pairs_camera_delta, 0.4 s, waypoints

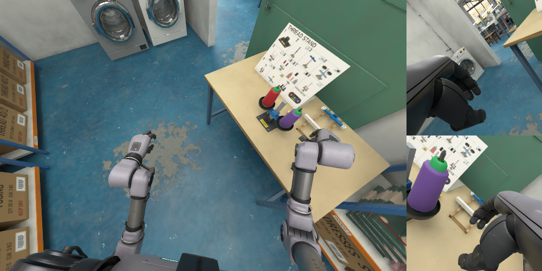R 471 29 602, 10 28 95, 71 -69 12, 54, tips 15 12 124, 24 81 125, 5 82 125, -11 40 66, -27 37 59. L -247 31 661, 1 -4 100, -10 99 4, 25, tips 15 -27 124, 22 -67 125, 5 -67 125, -11 -40 66, -27 -38 59. Base. Head 9 67. Camera 739, 0 -40 -92

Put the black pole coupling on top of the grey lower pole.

R: position x=+14 y=+110 z=+47 rotation rx=-6.5 ry=-3.5 rz=+8.0 grip=-4 thumb thumb_x=+0 thumb_y=+2 thumb_z=+0 index index_x=+0 index_y=-1 index_z=+0 middle middle_x=+0 middle_y=-2 middle_z=+0 ring ring_x=+0 ring_y=+0 ring_z=+0 little little_x=+0 little_y=+1 little_z=+0 | L: position x=+0 y=+0 z=+0 rotation rx=+0.0 ry=-0.1 rz=+0.0 grip=-1 thumb thumb_x=+0 thumb_y=+0 thumb_z=+0 index index_x=+0 index_y=+0 index_z=+0 middle middle_x=+0 middle_y=+0 middle_z=+0 ring ring_x=+0 ring_y=-1 ring_z=-1 little little_x=+0 little_y=+0 little_z=+0 | base forward=+0 left=+0 turn_left=+0.0
